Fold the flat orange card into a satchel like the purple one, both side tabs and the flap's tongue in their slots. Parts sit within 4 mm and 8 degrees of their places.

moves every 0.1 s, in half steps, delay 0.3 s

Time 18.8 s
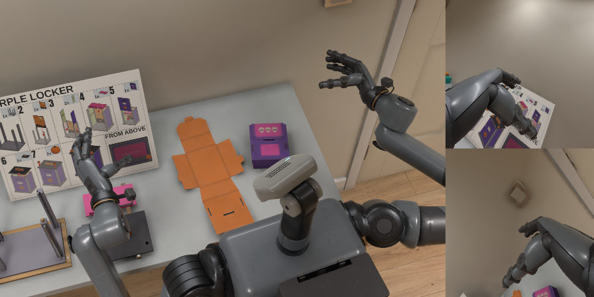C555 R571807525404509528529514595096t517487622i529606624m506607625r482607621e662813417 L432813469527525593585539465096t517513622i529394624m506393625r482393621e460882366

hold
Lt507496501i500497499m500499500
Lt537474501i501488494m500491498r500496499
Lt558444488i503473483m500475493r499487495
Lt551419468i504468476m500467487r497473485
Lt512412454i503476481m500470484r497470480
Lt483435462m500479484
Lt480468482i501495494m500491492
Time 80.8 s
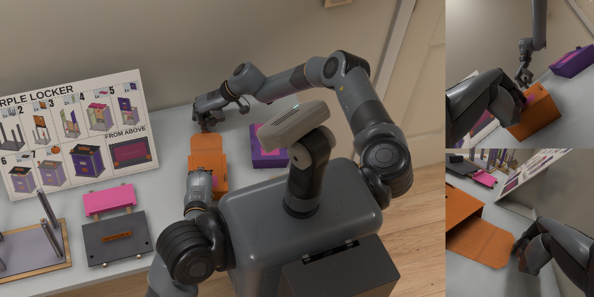C555 R489874532491599493400491505000t523544581i524547624m506544575r487540567e577776497 L490867477501577564500564423000t523456581i524452624m506456575r487459567e458832347

R499512476527498498500
R496516479521498499500i500498499 Li500503499
R497516485517498501500
hold
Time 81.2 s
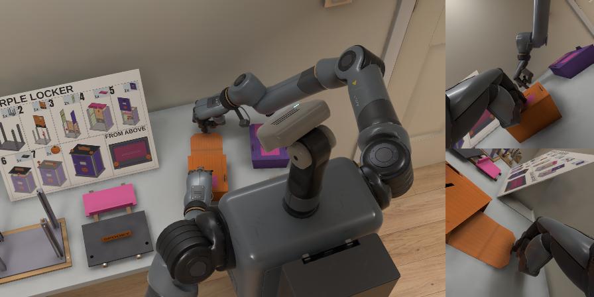C555 R490874530492599513400492504000t523544581i524548624m506544575r487540567e583776498 L490866477501577563500563423000t523456581i523454623m506456575r487459567e458832347

R499508489500498500500 Li500501499
Ri500501500
hold
hold
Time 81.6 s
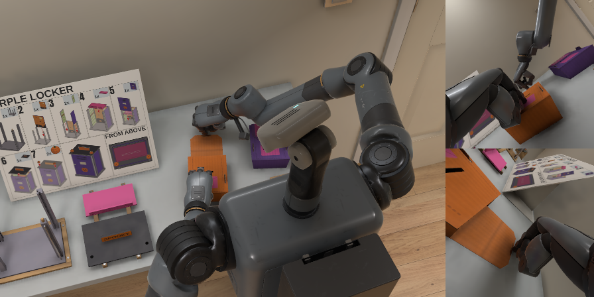C555 R490875529492596527400491503000t523544581i523547624m506544575r487540567e588781497 L490866477501577563500563423000t523457581i523454623m506456575r487459567e458832346

R499504489 Li500501500
R500500487 Li500499500
R500500487
R500500484i500501501 Li500501500
Li500501500
R499506482i500499500
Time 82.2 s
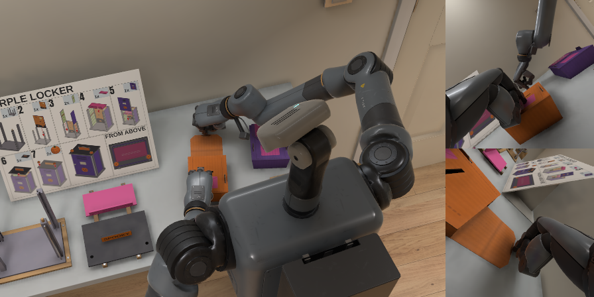C555 R490874529492596527400491502000t523543581i523547624m506544575r487540567e588781497 L490866477501577563500563423000t523456581i523454623m506456575r487459567e458832346

hold
R497510482i500499500 Li500499500
Ri500498499
Ri500498499
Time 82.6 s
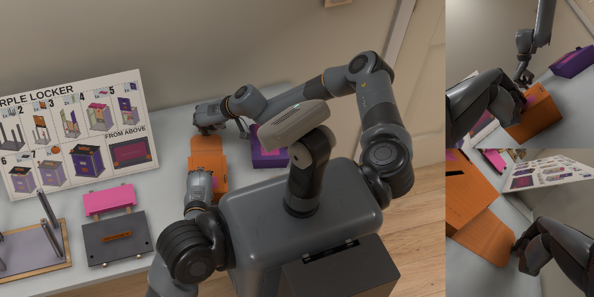C555 R490874529492596528400491503000t523544581i524549625m506544575r487540567e588780497 L490866477501577563500563423000t523456581i523455623m506456575r487459567e458832346

Li500498501
Ri500497499
Ri500496499 Li500497501
hold
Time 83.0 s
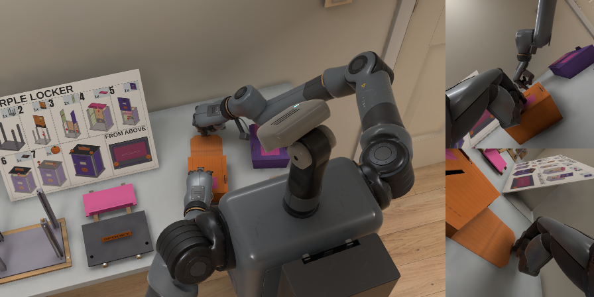C555 R490874529492596528400491503000t523544581i524549624m506544575r487540567e588781497 L490866477501577563500563423000t523457581i523454623m506456575r487459567e458832346

R498508483498496499500i500497499
R498510483504496498500i500496499
R498512483510498500500 Li500497501
R498512486513498500500
R500514487514498498500i500496499
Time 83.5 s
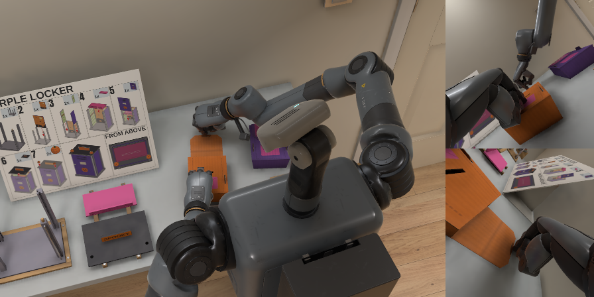C555 R490875529493595530400492502000t523544581i524548624m506544575r487540567e588781497 L490866477501577563500563423000t523457581i523454623m506456575r487459567e458832346

R500516487515498497500 Li500497501
R500516490514498498500
hold
R501514493500498500500
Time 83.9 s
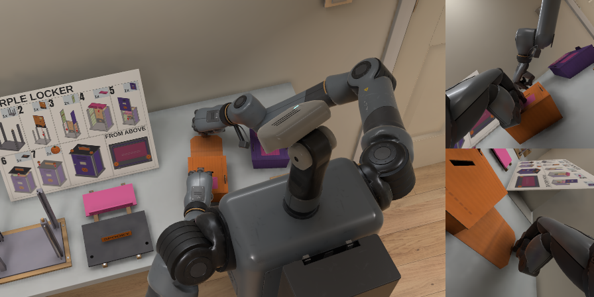C555 R490875528493590543400492501000t523544580i523547624m506544575r487540567e591786496 L490866477501577563500563423000t523456581i523453624m506456575r487459567e458832346

R501514493i500498499
hold
Ri500499500
R501514493497500497500
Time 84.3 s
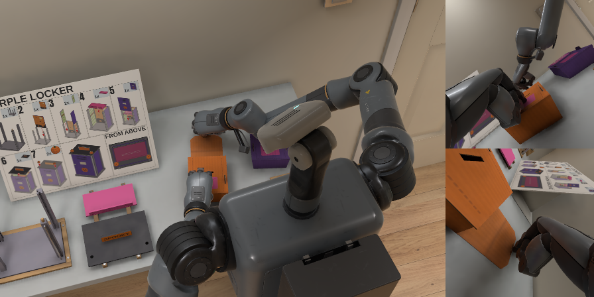C555 R489875528492588547400491500000t523544581i523546623m506544575r487540567e592788495 L490867477501577563500563423000t523456581i523453624m506456575r487459567e458832346

hold
hold
hold
R503516493
hold
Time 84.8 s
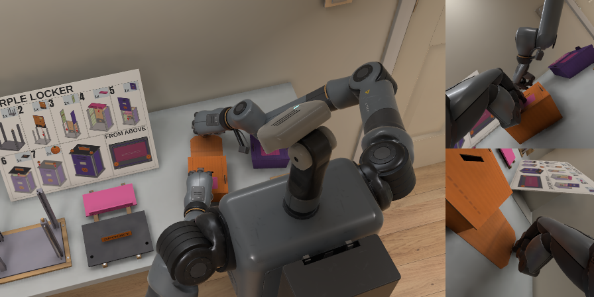C555 R490875528493588547400492500000t523544581i523547624m506544575r487540567e591788496 L490867477501577563500563423000t523456581i523453624m506456575r487459567e458832346

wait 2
R501516493494498498500
R501512498486498499500
R502506504474500500500
R502502510467500499500
R502500514464498500500
R502498520464500500500
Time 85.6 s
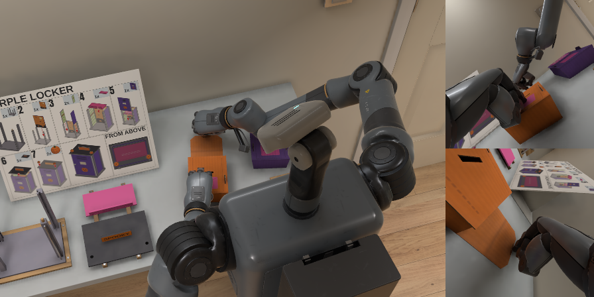C555 R490875528493591542400492500000t523544581i523547624m506544575r487540567e591785496 L490867477501577563500563423000t523456581i523453624m506456575r487459567e458832346

R505500522466500501500
R507502523466500501500i500499500
R511506522464500500500i500501500
R511506519466502501500
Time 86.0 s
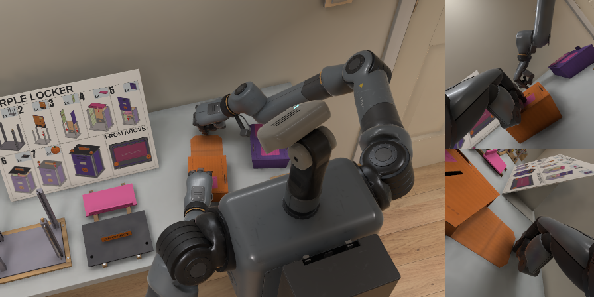C555 R490874530492598517400492502000t523544581i523546624m506544575r487540567e583777497 L490867477501577563500563423000t523456581i524452624m506456575r487459567e458832346

R508508512469502501500
R505508507480500499500i500501500 Li500499500
Li500501500
hold
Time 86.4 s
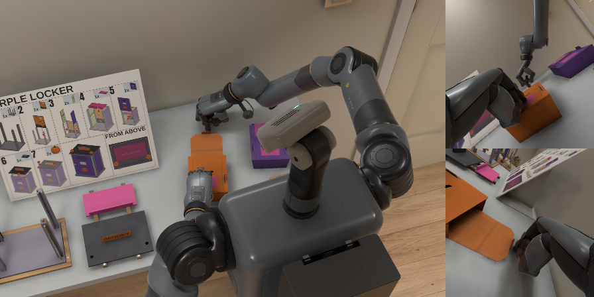C555 R492875533491599495400491504000t523544581i523547624m506544575r487540567e577776497 L490867477501577563500563423000t523456581i524452624m506456575r487459567e458832346

hold
hold
R492494501
R484488497
